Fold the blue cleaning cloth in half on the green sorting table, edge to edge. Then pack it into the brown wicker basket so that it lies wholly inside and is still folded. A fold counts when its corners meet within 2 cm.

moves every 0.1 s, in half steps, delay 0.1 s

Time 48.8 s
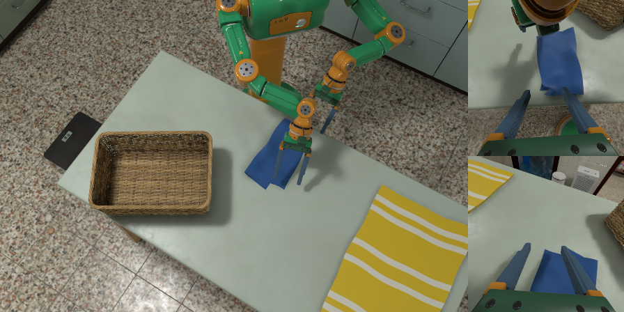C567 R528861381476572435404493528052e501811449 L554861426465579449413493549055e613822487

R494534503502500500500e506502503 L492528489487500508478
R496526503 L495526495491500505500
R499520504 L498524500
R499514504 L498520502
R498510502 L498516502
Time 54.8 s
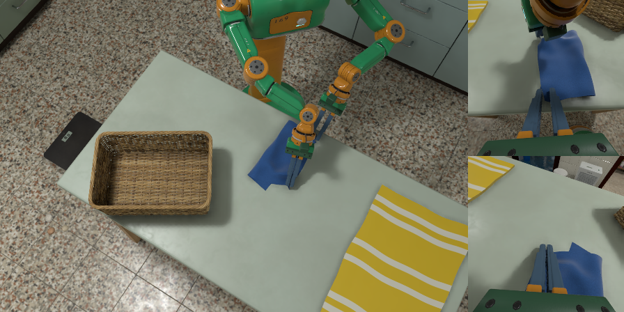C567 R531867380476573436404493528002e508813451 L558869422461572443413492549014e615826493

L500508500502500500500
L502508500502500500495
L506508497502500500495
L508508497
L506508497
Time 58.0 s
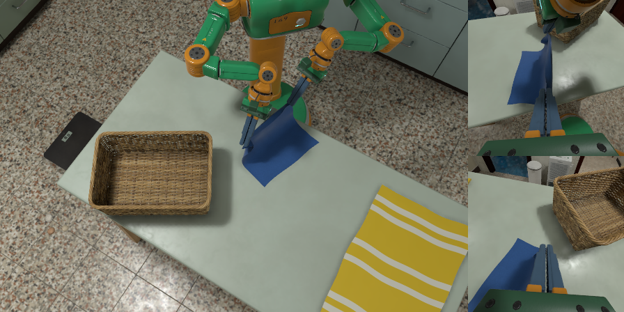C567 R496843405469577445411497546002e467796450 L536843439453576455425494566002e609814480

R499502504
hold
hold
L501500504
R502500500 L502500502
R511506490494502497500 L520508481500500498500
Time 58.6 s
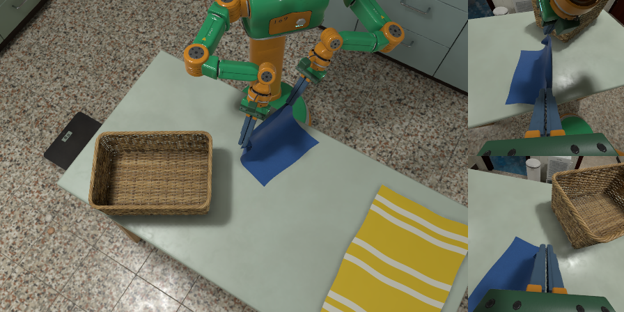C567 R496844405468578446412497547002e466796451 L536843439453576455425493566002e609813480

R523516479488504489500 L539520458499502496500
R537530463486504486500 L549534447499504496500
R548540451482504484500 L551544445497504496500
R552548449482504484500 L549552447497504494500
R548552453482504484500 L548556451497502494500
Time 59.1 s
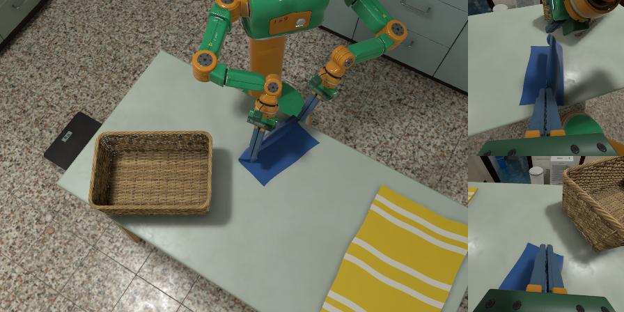C567 R504852396473574438414511550002e471800448 L546852427454577456427495568002e612815484

R543550460482504484500 L543554456495502495500
R538546467484502484500 L535548463495502495500
R531538474486502486500 L528540470
R523530479488500489500 L521532477497500496500
R515518488 L513518488
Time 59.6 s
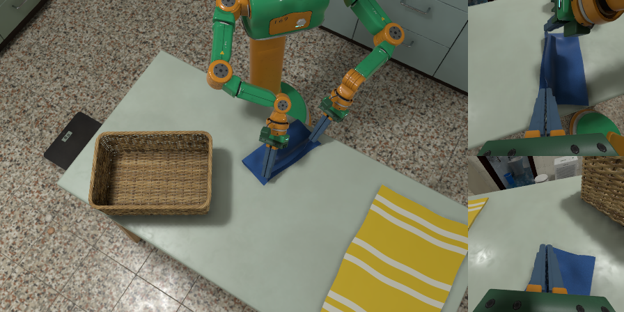C567 R513864385477567429419527552002e481810447 L556865417455578456429499570002e611820485

L506506497
hold
hold
hold
R494496501 L500494498
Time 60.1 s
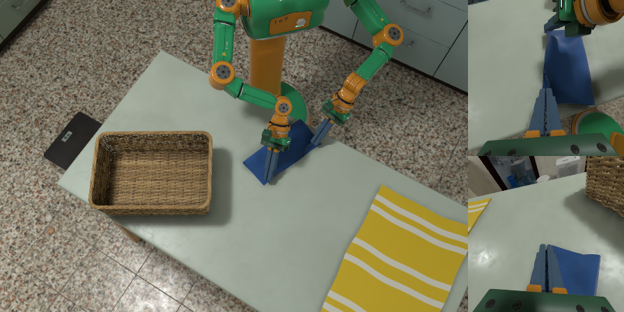C567 R514866384479566428419529551002e483811447 L557866416456578455428500570002e611820485

R490494499 L501492494
R492496499 L503498494
R494500499500502500512 L505506495500502500513
L506506497
R498498500500500500524 L504502499500500500523
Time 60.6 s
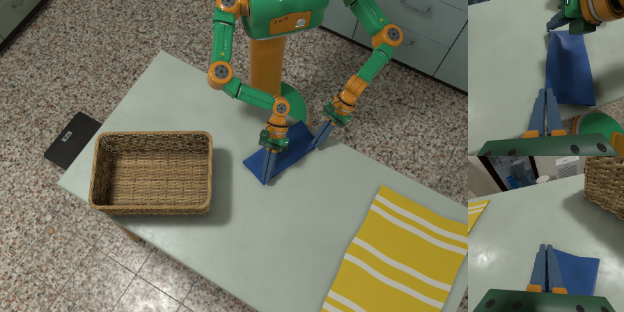C567 R512865383479566428419529551012e481811447 L558866414456578456429500570013e610820484

R498490502 L504494499
R498480502 L504486497
R498462502 L503466496
R503448506500498502500 L506450499
R510456517499488510500 L517448508500496500500
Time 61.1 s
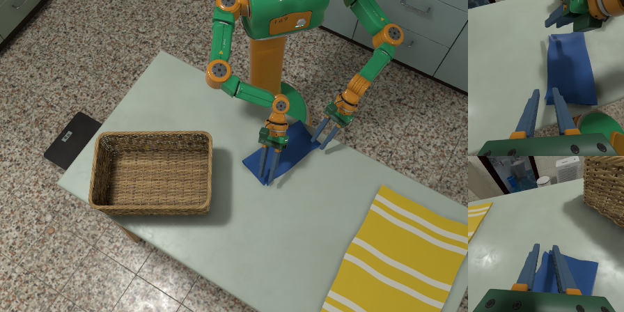C567 R512859383479566428419529551026e480809447 L559861412456578455429500570027e610818483

R524472529500478518503 L529456520500492500500
R538484543501472520500 L540464531500490500500
R547490552503470522500 L549468538498490500500
R545492552503470522500 L549468538500490500500
R541492549503470522500 L545470536500490500500
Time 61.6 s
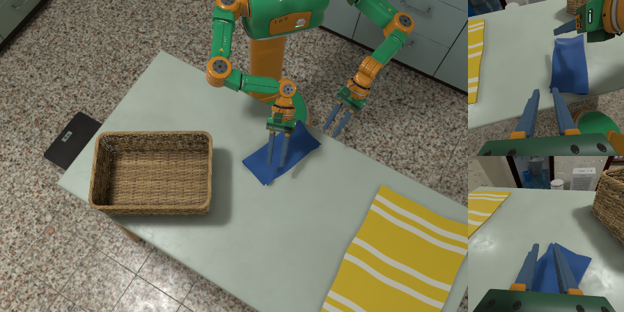C567 R522853393485565425406514531029e481805446 L569850419459577451424501565027e618813489

R538494545503470522500e520482497 L543472533500490500500
R538496543503470522513 L543474533502490500510
R536498542503472522500 L543474533502490502500
R536500542503472522529 L543476533500492500517
R534502540503470522500 L541478533500492500500
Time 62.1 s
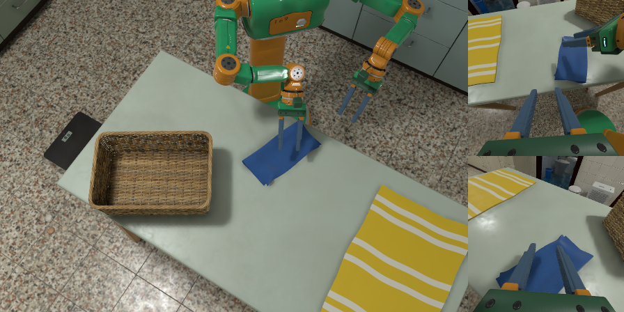C567 R532851404493565424400495505052e487801446 L581842427464577447418500557046e626809500

R534502540503470520517 L541480533502490500509
R531500538503470520500 L541482533502490500500
R531502538503470522500 L541482533500490500500
R529506538503470522500 L541484533500490500500
R529508536505470520500 L543486533502490500500
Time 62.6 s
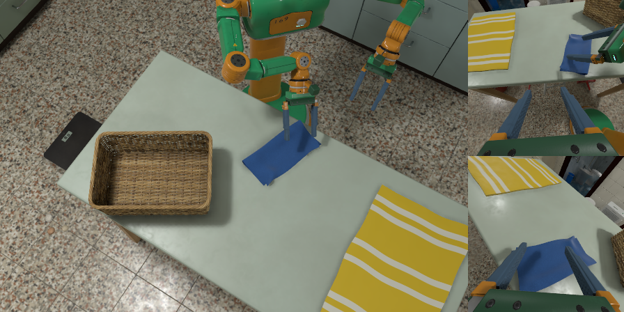C567 R542852414501566425406475476080e493799446 L592837436468577444413500550060e630805512

R529510534505470520500 L543486533502490500500
R529510534503470520500 L541488533500490500500
R527512535503470522500 L541490533500490500500
R527514535503470522500 L543492533500492500500
R525516533503472520500 L543492533502490500500
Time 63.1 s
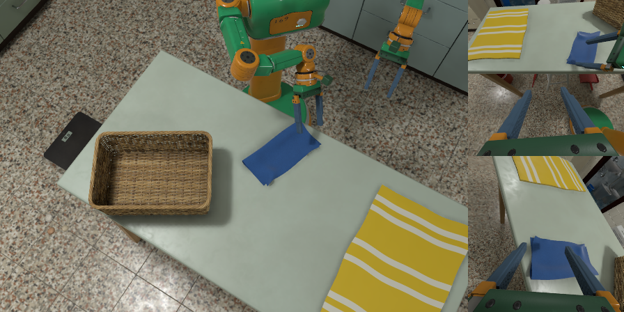C567 R550855422509570429423460451080e500798447 L604833444473576441409500542060e631801526

R522516531502472518500 L538494531502490500500
R513508518502482512500 L523496519
R503502508
hold
hold
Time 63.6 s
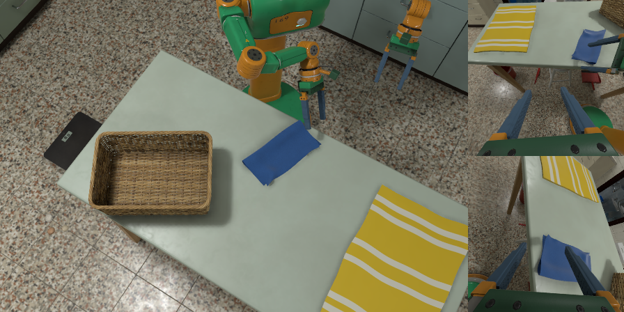C567 R555857427512572432436453439080e504798448 L611832449476577440407500537060e630797534

hold
hold
R496530501500496500500
R494558501502494500500
R492562501502494500500
R494550501500494498500
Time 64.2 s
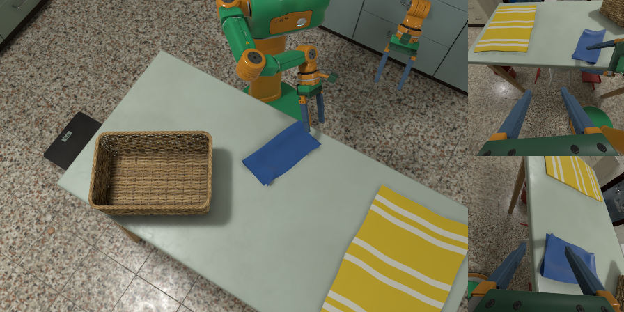C567 R554863427513572432438453438080e504801448 L611832449476577440407500537060e630797534

R496538503500494498500
R496528503
R496518501e504502501
R496512501e504500501
R498506502
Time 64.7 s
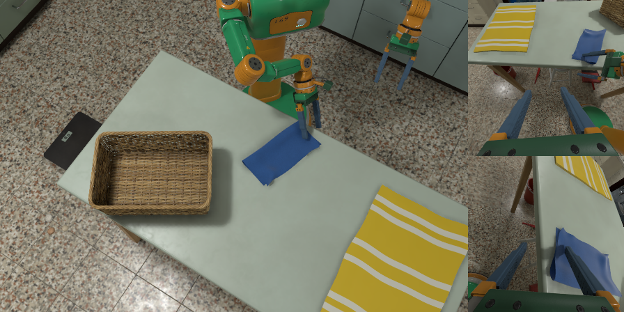C567 R554873427516572432440453436080e503806448 L611832449476577440407500537060e630797534

hold
hold
R503506506500500502500
R507508509497500504500
R510508511493500507500
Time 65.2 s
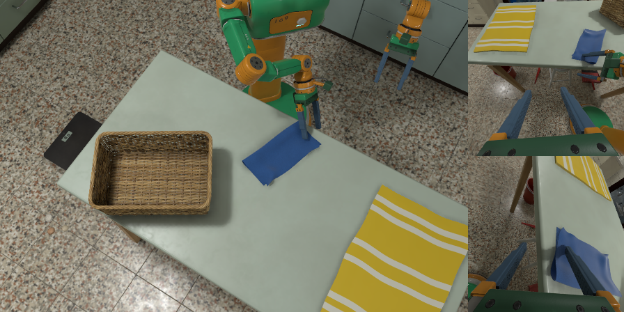C567 R554873427515571431440451436080e504807449 L610832449476577440407500537060e630797533

R512510513491500509500
R514510512491500509500
R514510512493500509500
R510508511497500504500
hold
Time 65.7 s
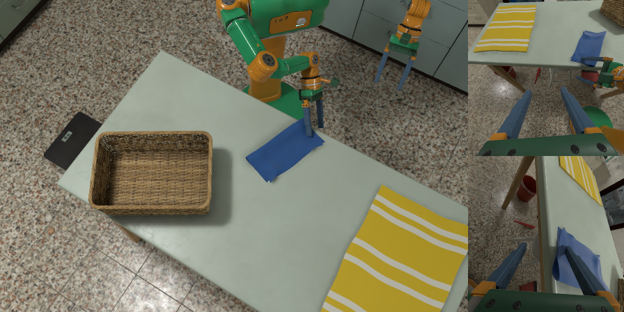C567 R557875429508565425445440442080e514810453 L611832449476577440407500537060e630797533

hold
hold
R503504504499500504492
R505504505491500509481
R507504507489498510500
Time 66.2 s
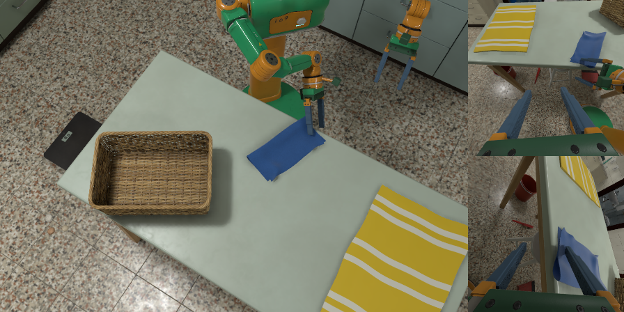C567 R557875430506563423446437444075e516811455 L610832449476577440407500537060e630797533

R509506507493498509486
R509502505493500509500
R507504505493500509487
R504502503495500507500
R504504503499498504500
